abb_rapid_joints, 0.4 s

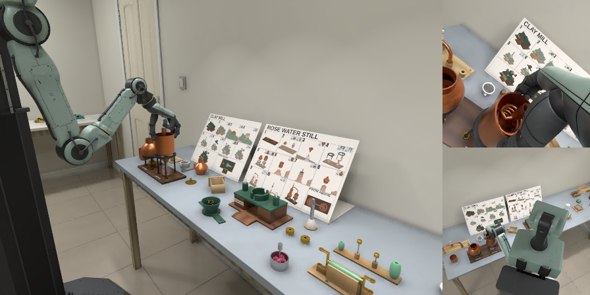R joints -53 6 129 -5 -99 6, 363 380 211, -1 -1 -100, 71 71 -1, 84, tips 20 5 149, 31 107 150, 8 108 150, -13 51 67. Torso joints 674. Base. Camera 740 -779 486, -9 96 -27, 100 9 -1
MoveAbsJ [-53.1,6.2,128.7,-4.9,-98.6,5.8], vmax, fine, tool0;
g_MoveTo 83.7;
Set_thumb [20.0,4.5,149.0];
Set_index [31.3,107.0,149.7];
Set_middle [8.3,107.7,149.6];
Set_ring [-13.4,51.2,67.1];
Set_torso [674.4];
Set_base [0.0,0.0,0.0];

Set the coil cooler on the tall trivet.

MoveAbsJ [-53.0,5.4,128.1,-4.9,-97.2,5.9], vmax, fine, tool0;
g_MoveTo 69.3;
Set_thumb [21.5,37.5,146.3];
Set_index [29.9,89.5,149.1];
Set_middle [8.0,91.2,147.7];
Set_ring [-13.4,51.3,67.1];
Set_base [-0.3,0.0,0.0];
